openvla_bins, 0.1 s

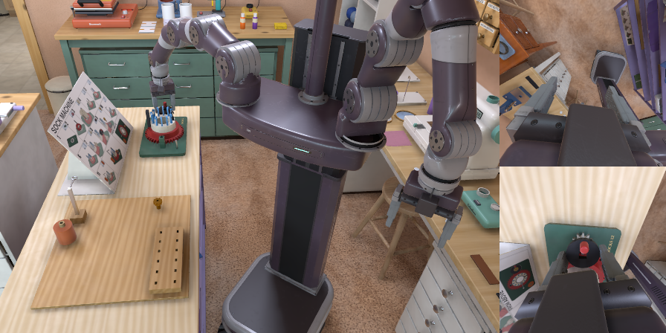R -363 -249 1652, -3 78 63, 93 -20 29, 62. L 342 128 796, -3 79 62, -85 -35 40, 94. Base. Camera 1738, 3 -79 -62

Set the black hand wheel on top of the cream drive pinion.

128 129 129 128 128 128 141 128 128 128 128 128 128 255 128 128 128
